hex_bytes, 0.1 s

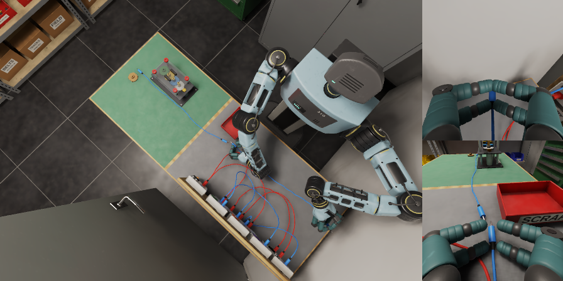R 123 1347 179, -58 47 67, 75 0 66, 12, tips 19 -15 108, 19 13 108, -19 13 107, -19 -13 108. L 494 1080 -208, 43 47 -77, -87 0 -49, 0, tips 19 4 106, 19 -5 107, -19 -9 109, -19 9 109. Base. Camera 2213, 0 99 15, 100 0 0

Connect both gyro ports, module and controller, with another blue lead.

800800800800800800DDC8008008008008008008008008008007F280D800800800800800800FFF800800800800800800800800800800800800800800800
